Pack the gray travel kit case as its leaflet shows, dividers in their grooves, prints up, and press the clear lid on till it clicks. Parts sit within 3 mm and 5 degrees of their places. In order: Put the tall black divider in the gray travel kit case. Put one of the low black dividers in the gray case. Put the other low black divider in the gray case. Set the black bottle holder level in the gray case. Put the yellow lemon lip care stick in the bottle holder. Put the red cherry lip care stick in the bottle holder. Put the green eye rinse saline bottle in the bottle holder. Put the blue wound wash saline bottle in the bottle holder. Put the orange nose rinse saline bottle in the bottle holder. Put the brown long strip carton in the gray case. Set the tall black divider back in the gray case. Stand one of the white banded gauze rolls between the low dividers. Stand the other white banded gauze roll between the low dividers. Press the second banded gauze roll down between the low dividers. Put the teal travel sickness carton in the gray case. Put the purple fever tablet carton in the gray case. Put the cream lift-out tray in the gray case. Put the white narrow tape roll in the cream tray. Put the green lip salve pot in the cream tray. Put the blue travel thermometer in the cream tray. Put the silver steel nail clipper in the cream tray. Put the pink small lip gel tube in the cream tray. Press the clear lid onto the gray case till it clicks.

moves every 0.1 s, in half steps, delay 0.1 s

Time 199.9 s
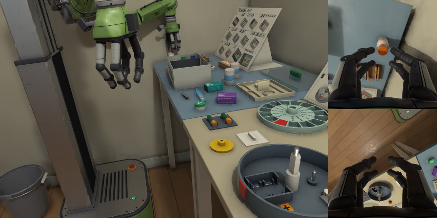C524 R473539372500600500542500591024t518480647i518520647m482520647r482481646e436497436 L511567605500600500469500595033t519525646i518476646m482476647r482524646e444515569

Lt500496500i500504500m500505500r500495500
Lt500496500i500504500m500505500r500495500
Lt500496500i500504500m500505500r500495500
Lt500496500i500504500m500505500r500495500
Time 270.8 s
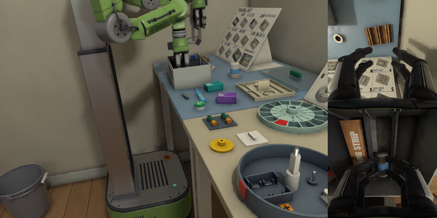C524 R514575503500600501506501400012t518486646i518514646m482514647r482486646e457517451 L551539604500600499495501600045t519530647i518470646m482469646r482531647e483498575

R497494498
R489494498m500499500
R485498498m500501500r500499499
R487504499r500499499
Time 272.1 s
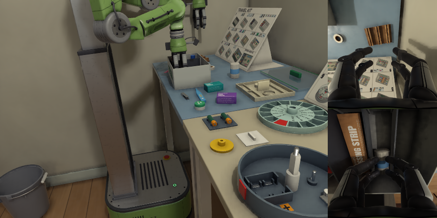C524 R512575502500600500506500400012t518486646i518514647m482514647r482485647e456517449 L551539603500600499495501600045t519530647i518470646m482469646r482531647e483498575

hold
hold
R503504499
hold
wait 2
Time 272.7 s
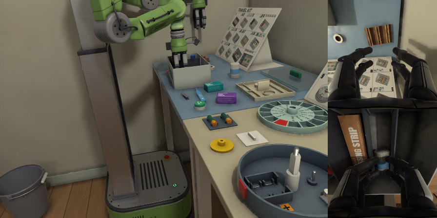C524 R513575502500600500506500400012t518486646i518514647m482514647r482485647e457517449 L551539603500600499495501600045t519530647i518470646m482469646r482531647e483498575

R503502499
hold
Ri500500499
R501502498
R502502497m500499499
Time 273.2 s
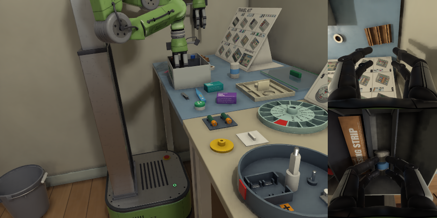C524 R513575502500600501506501400012t518486646i518514647m482515647r482485647e457517450 L551539603500600499495501600045t519530647i518470646m482469646r482531647e483498575

Rr500502499
R503502499
hold
hold
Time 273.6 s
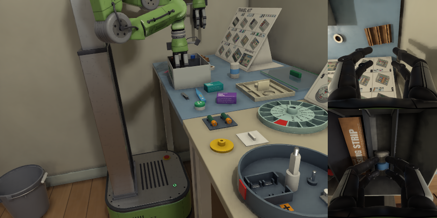C524 R514575502500600501506501400012t518486646i518514646m482515646r482485646e457517450 L551539603500600499495501600045t519530647i518470646m482469646r482531647e483498575

R501502498i500500501m500499500r500502500
hold
R501502498
hold
R504502498
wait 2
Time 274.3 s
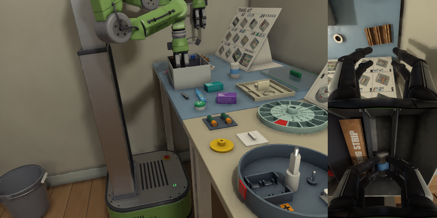C524 R514575502500600501506501400012t518486646i518514647m482515647r482485647e457517451 L551539603500600499495501600045t519530647i518470646m482469646r482531647e483498575

Rm500499500
R501504498i500500499
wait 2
R501498498
R501492498
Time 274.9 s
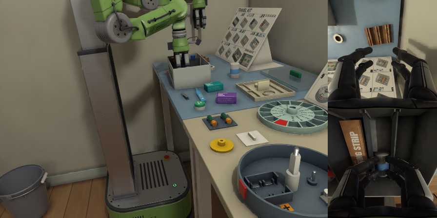C524 R514575502500600501506501400012t518486646i518514646m482514647r482486647e457517451 L551539603500600499495501600045t519530647i518470646m482469646r482531647e483498575

R500484500
R498476499r500499500
R500464500499500497500m500501500
R504450500500500493500
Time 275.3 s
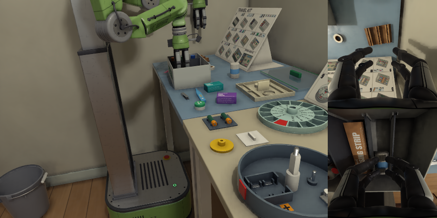C524 R515571502500600501506501400012t518486646i518514646m482514646r482487647e457517451 L551539603500600499495501600045t519530647i518470646m482469646r482531647e483498575

R509442501500500488500
R513440501501500484500
R512450500500500486500
R509464501499500490500
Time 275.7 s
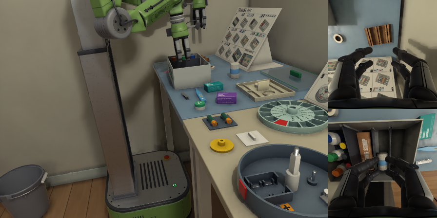C524 R518558503510599501506501400012t518486646i518514646m482515647r482486647e457514450 L551539603500600499495501600045t519530647i518470646m482469646r482531647e483498575

R504482500499500494500
R500494500499500497500
hold
hold
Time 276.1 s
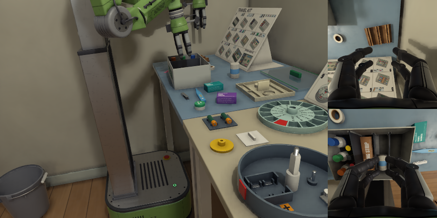C524 R519555503514599501506500400012t518486646i518514646m482515647r482486647e458513449 L551539603500600499495501600045t519530647i518470646m482469646r482531647e483498575

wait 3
R527504496500510512500t500493500i500506500m500506500r500494500
R556506493501522524500t500488500i500512500m500511500r500488500e540514582 Le500498500
R579506496503530533500t500484500i500517500m500516500r500483500
R590508496504534535500t500486500i500516500m500515500r500484500
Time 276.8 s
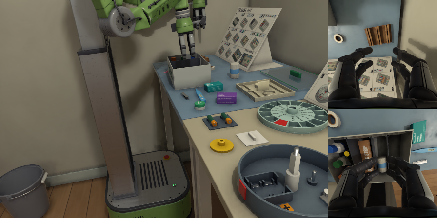C524 R524556502505600500498500400023t518480646i518519646m482519647r482481647e462514458 L551539603500600500495500600045t519530647i518470646m482469646r482531647e483498575

R592508492505534537500
R593510488510536537500r500495500e618460546 Le500502500
R591510487512536536500
R590510486514536535500m500501500
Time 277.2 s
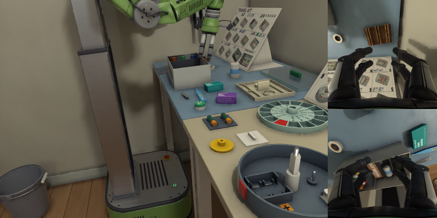C524 R543558501477597507472501404052t518466646i518534646m482533647r482466647e485509472 L551539604500600499495501600045t519530647i518470646m482469646r482531647e483498575

R589512488515536533500i500500501
R589512488517534532500
R581512488519532529500
R571510488518530523500
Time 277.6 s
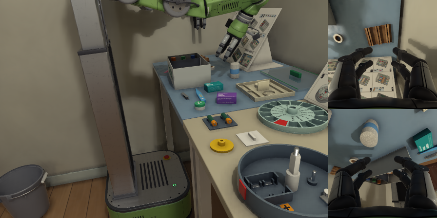C524 R563560499456585527448500415053t518466646i518535647m482534647r482466647e514503474 L551539603500600499495501600045t519530647i518470646m482469646r482531647e483498575

R552508493514524516500
R531504496508516510500
R510502499505508503500
hold
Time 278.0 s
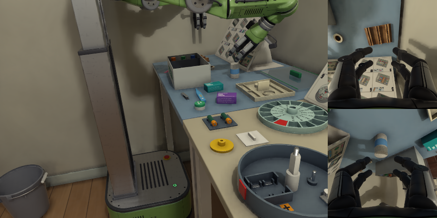C524 R576561497450574544434499425053t518466646i518535647m482534647r482466647e530502470 L552539603500600499495501600045t519530647i518470646m482469646r482531647e483498575

Re509466501
R497500501498500499500
hold
hold
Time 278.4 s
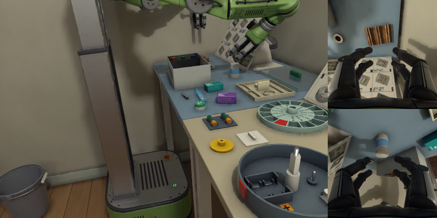C524 R576561498450574545433500426053t518466646i518535647m482534647r482466647e530503470 L551539603500600499495501600045t519530647i518470646m482469646r482531647e483498575

hold
hold
hold
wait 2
R496498500
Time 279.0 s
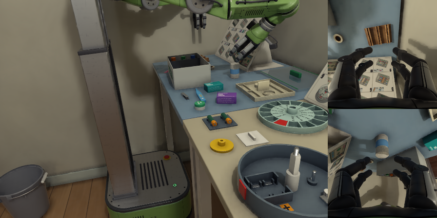C524 R576561498450574545433500426053t518466646i518535647m482534647r482466647e530503470 L551539603500600499495501600045t519530647i518470646m482469646r482531647e483498575

hold
hold
hold
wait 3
R497524501
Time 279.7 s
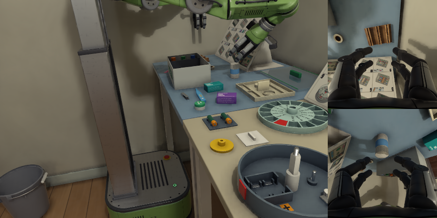C524 R575561498450574545433500426053t518466646i518535647m482534647r482466647e530503470 L551539603500600499495501600045t519530647i518470646m482469646r482531647e483498575

R497550501e507520500
R494558501
R497552501
R497546501
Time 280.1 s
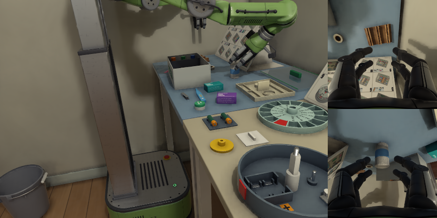C524 R575571498450574545433500426052t518466646i518535647m482534647r482466647e531506470 L551539603500600499495501600045t519530647i518470646m482469646r482531647e483498575

R498540499
R497536498
R497530498
R497518501
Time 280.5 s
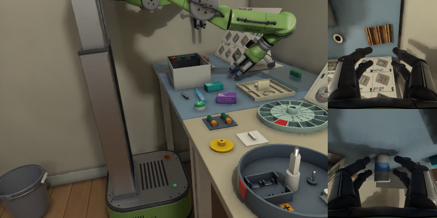C524 R575580498450574545433500426052t518466646i518535647m482534647r482466647e533508470 L551539603500600499495501600045t519530647i518470646m482469646r482531647e483498575

hold
Ri500499500
hold
Rt500502500i500497500m500497500r500503500
Rt500505500i500495500m500495500r500505500
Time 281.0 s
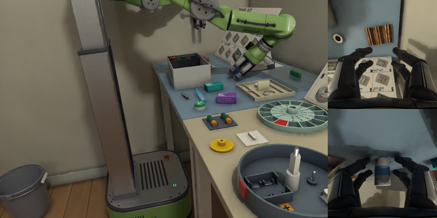C524 R575581498450574545433499426053t518466646i518536646m482534647r482466647e534508470 L551539604500600499495501600045t519530647i518470646m482469646r482531647e483498575

Rm500495500r500505500
Rt500505500m500495500r500505500
Rt500505500m500495500r500505500
Ri500495500m500495500r500505500
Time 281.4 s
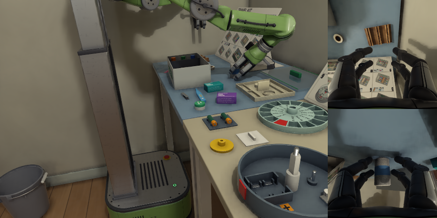C524 R575581498450574545433499426047t518472646i518535647m482529647r482471647e534508470 L551539603500600499495501600045t519530647i518470646m482469646r482531647e483498575

Rt500504500i500499500m500495500r500505500
Rt500504500m500498500r500501500
Rt500504500m500500499
Rt500504500i500499500
Rt500504500i500500501
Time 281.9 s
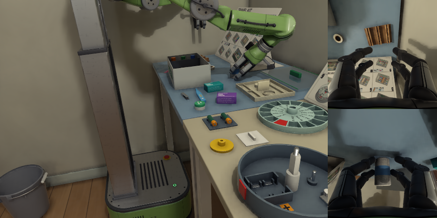C524 R575581498450574545433499426041t518478646i518536646m482526647r482473647e534508470 L551539604500600499495501600045t519530647i518470646m482469646r482531647e483498575

Rt500504500
Rt500504500m500501500
Rt500504500i500499500
Rt500504501i500499500
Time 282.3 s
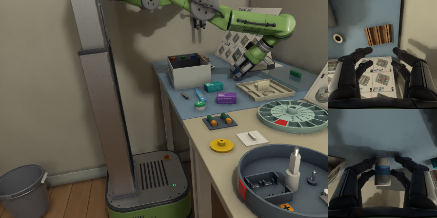C524 R575581498450574545433499426037t518483646i518536647m482527646r482474647e534508470 L551539604500600499495501600045t519530647i518470646m482469646r482531647e483498575

Rt500504501i500499500
Rt500505500
Rt501506500
Rt501507500i500499500
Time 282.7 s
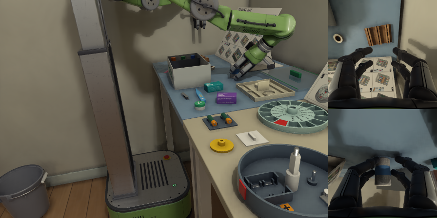C524 R575581498450574545433500426032t518488647i518536647m482528646r482474647e534508470 L551539604500600499495501600045t519530647i518470646m482469646r482531647e483498575

Rt501506500
Rt501503499i500496500m500497500r500505499
Rt501507496i500488498m500490498r500512497
Rt500511495i500482497m500483496r500518495
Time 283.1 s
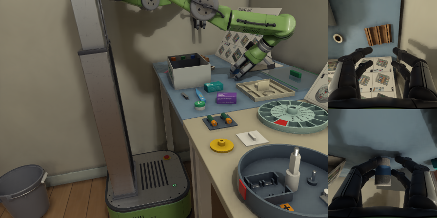C524 R576581498451574545433500426026t518493647i518536647m482527646r482475647e534508470 L551539604500600499495501600045t519530647i518470646m482469646r482531647e483498575

Rt500510495i500481496m500482495r500518494
hold
Ri500495499
Ri500499500
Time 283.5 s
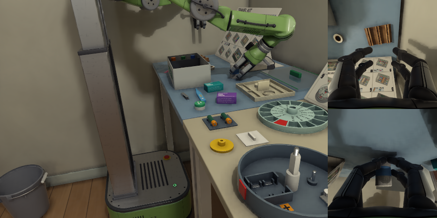C524 R575582498450574545433500426000t519503642i518518643m482527646r482478646e534508470 L551539603500600499495501600045t519530647i518470646m482469646r482531647e483498575

hold
hold
R495484504496498495500
R494468510490492489500
R489462521482484477500
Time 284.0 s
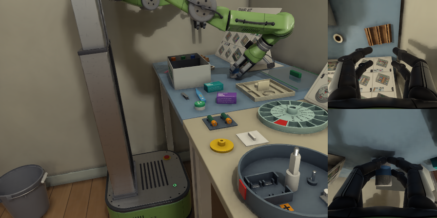C524 R575580499452577543434500425000t519503642i518518643m482527646r482478646e532509470 L551539603500600499495501600045t519530647i518470646m482469646r482531647e483498575

R485464531475478465500
R485472528477480469500
hold
hold
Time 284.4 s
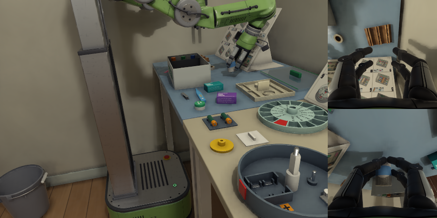C524 R573573503466591524445501417000t518503642i518518643m482527646r482478646e519513476 L551539604500600499495501600045t519530647i518470646m482469646r482531647e483498575

hold
hold
hold
hold
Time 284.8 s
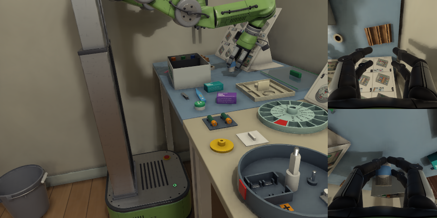C524 R574574503465590524445501417000t518503642i518518643m482527646r482478646e519513476 L552539603500600499495501600045t519530647i518470646m482469646r482531647e483498575

hold
hold
hold
hold
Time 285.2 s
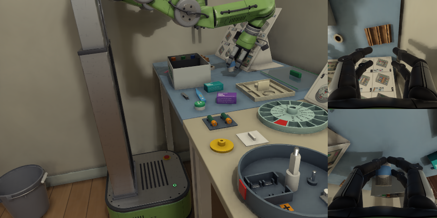C524 R573574503465590524445501417000t518503642i518518643m482527646r482478646e519513476 L551539604500600499495501600045t519530647i518470646m482469646r482531647e483498575

hold
hold
hold
hold
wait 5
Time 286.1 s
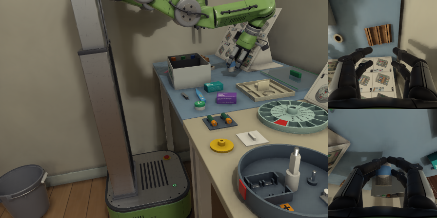C524 R573574503465590524445501417000t518503642i518518643m482527646r482478646e519513476 L551539603500600499495501600045t519530647i518470646m482469646r482531647e483498575

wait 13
R494488510492492486500
R490478520484484473500
R486472529480480464500
R484470533478478460500
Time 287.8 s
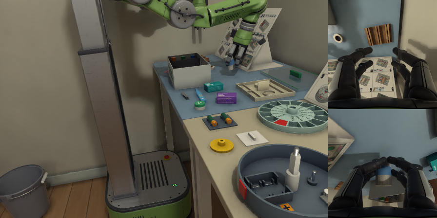C524 R573571506476596515451501413000t518503642i518518643m482527646r482478646e514514478 L551539603500600499495501600045t519530647i518470646m482469646r482531647e483498575

R481470533478476456500
R484472533481474455500
R485472531484476454500
R483470530486476455500
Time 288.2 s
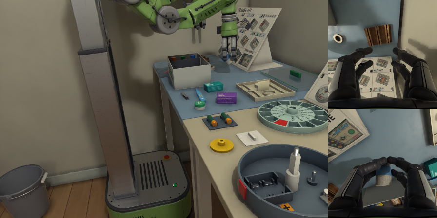C524 R570565513508600498469501405000t518503642i518518643m482527646r482478646e499518480 L551539604500600499495501600045t519530647i518470646m482469646r482531647e483498575

R483472530487476454500
R483472530491476451500
R482474529493476451500
R483474527495476452500
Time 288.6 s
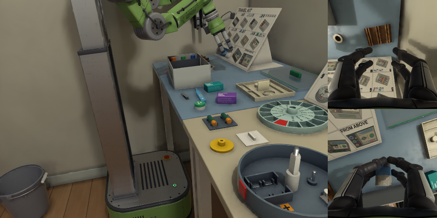C524 R568558519543590494486500401000t518503642i518518643m482527646r482478646e486521476 L551539604500600499495501600045t519530647i518470646m482469646r482531647e483498575

R486476526497476453500
R488478523498478458500
R489486517500484469500
R494492510501490479500
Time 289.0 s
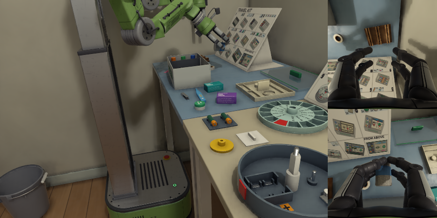C524 R566552525570571502503499400000t518503642i518518643m482527646r482478646e475524466 L551539604500600499495501600045t519530647i518470646m482469646r482531647e483498575

hold
R497498501
hold
hold
hold
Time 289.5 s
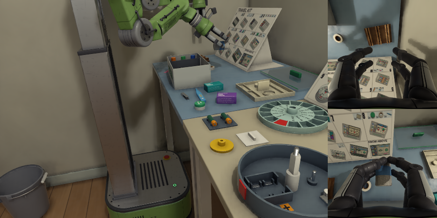C524 R566552526574567504506500400000t518503642i518518643m482527646r482478646e473524463 L551539604500600499495501600045t519530647i518470646m482469646r482531647e483498575

hold
R499500497
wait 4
B499499500
B497499500
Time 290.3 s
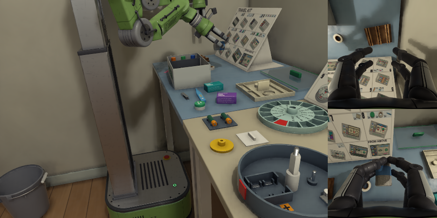C524 R566552526574567504506500400000t518503642i518518643m482527646r482478646e473524463 L551539604500600499495501600045t519530647i518470646m482469646r482531647e483498575

B496498500
B495497500
R497498498 B494497500
B493497500
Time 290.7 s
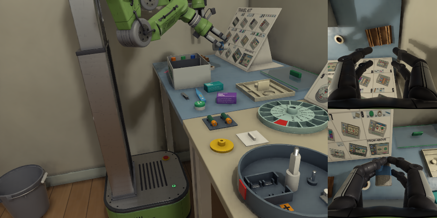C524 R564552525574567504506500400000t518503642i518518643m482527646r482478646e472524462 L550539603500600499495501600045t519530647i518470646m482469646r482531647e482498574

B492496500
B491495500
B491495500
B491496500
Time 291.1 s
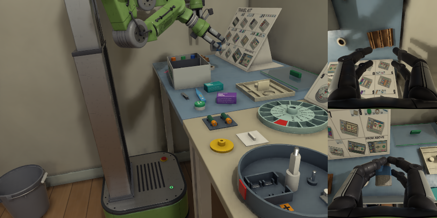C524 R561552523574567504506500400000t518503642i518518643m482527646r482478646e469524460 L546539600500600499495501600045t519530647i518470646m482469646r482531647e479498572

B491496500
B491495500
B491495500
B492496500
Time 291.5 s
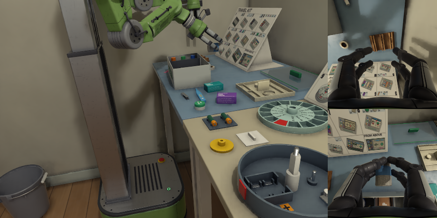C524 R557552520574567504506500400000t518503642i518518643m482527646r482478646e465524457 L543539598500600499495501600045t519530647i518470646m482469646r482531647e475498570

B492496500
B493496500
B494497500
B496498500
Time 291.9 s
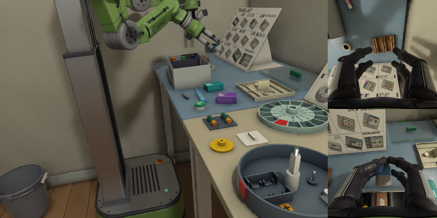C524 R554552518574567504506500400000t518503642i518518643m482527646r482478646e462524455 L540539595500600499495501600045t519530647i518470646m482469646r482531647e472498568

B497499500
B498499500
hold
B499499500
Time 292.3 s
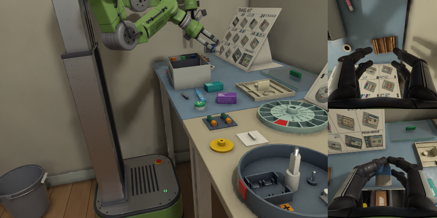C524 R553552517574567504506500400000t518503642i518518643m482527646r482478646e461524454 L538539595500600499495501600045t519530647i518470646m482469646r482531647e471498567

B498499500
B497499500
B496498500
B494497500
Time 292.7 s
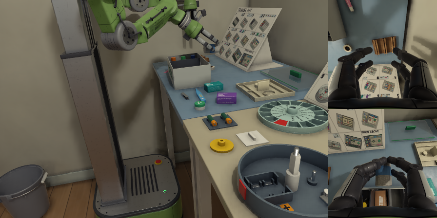C524 R552552517574567504506500400000t518503642i518518643m482527646r482478646e460524454 L538539594500600499495501600045t519530647i518470646m482469646r482531647e470498566

B493496500
B492496500
B492496500
B491496500
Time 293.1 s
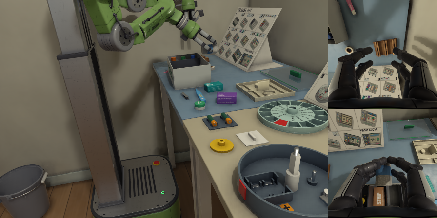C524 R549552515574567504506500400000t518503642i518518643m482527646r482478646e457524452 L535539592500600499495501600045t519530647i518470646m482469646r482531647e467498564

B491495500
B491495500
B491495500
B491496500
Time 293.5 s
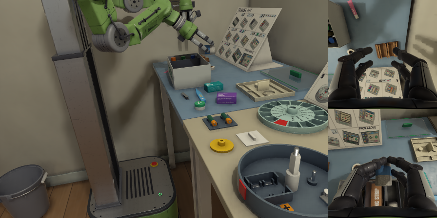C524 R546552512574567504506500400000t518503642i518518643m482527646r482478646e454524449 L531539590500600499495501600045t519530647i518470646m482469646r482531647e464498562

B492496500
B492496500
B493496500
B494497500
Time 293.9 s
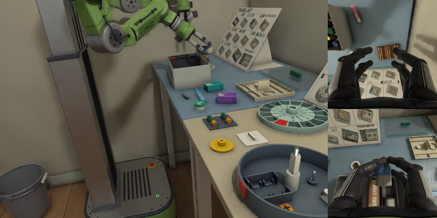C524 R542552510574567504506500400000t518503642i518518643m482527646r482478646e450524447 L528539587500600499495501600045t519530647i518470646m482469646r482531647e460498559

B495498500
B496498500
hold
B499499500
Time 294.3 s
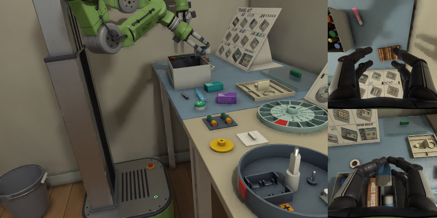C524 R540552509574567504506500400000t518503642i518518643m482527646r482478646e448524446 L526539586500600499495501600045t519530647i518470646m482469646r482531647e458498558

hold
B497499500
B495498500
B494497500
